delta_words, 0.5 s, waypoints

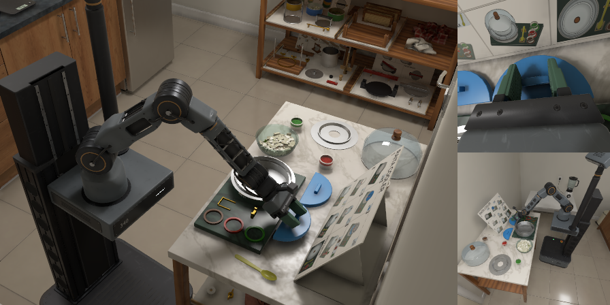R 235 1158 1049, 73 57 -38, -47 2 -88, 43. Base. Camera 1222, 1 65 76, 100 -2 0

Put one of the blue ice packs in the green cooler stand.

R left 30 up 60 away 80 tipaway 0 close 10 B500500500
